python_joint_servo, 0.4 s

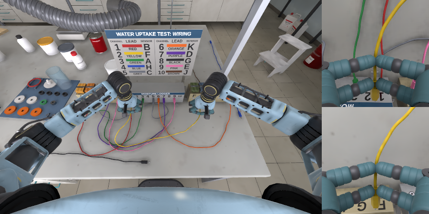R joints 51 47 -67 105 59 -87 -32, 466 -196 88, 9 -1 -100, 10 99 0, 0, tips 19 -6 109, 19 7 109, -19 9 108, -19 -9 108. L joints 41 33 -54 98 48 -95 -40, 479 152 81, 8 0 -100, -2 100 0, 0, tips 19 7 109, 19 -7 109, -19 -9 109, -19 8 108. Torso joints 856. Base. Head 0 56. Camera 125 0 643, 55 0 -83, 0 -100 0
right.servo_j([0.891, 0.817, -1.168, 1.825, 1.025, -1.520, -0.552])
right.gripper.move(0.000)
right.move_thumb(0.019, -0.006, 0.109)
right.move_index(0.019, 0.007, 0.109)
right.move_middle(-0.019, 0.009, 0.108)
right.move_ring(-0.019, -0.009, 0.108)
left.servo_j([0.720, 0.579, -0.937, 1.719, 0.833, -1.666, -0.699])
left.gripper.move(0.000)
left.move_thumb(0.019, 0.007, 0.109)
left.move_index(0.019, -0.007, 0.109)
left.move_middle(-0.019, -0.009, 0.109)
left.move_ring(-0.019, 0.008, 0.108)
torso.move(0.856)
base.move(0.000, 0.000, 0.000)
head.move(0.001, 0.981)

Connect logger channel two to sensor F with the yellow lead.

right.servo_j([0.883, 0.725, -1.207, 1.613, 0.994, -1.411, -0.744])
right.move_thumb(0.019, -0.003, 0.107)
right.move_index(0.019, 0.003, 0.106)
right.move_middle(-0.019, 0.006, 0.106)
right.move_ring(-0.019, -0.006, 0.106)
left.servo_j([0.723, 0.489, -0.986, 1.531, 0.773, -1.551, -0.758])
left.move_thumb(0.019, 0.005, 0.108)
left.move_index(0.019, -0.004, 0.106)
left.move_middle(-0.019, -0.006, 0.106)
left.move_ring(-0.019, 0.004, 0.106)
head.move(0.003, 0.979)
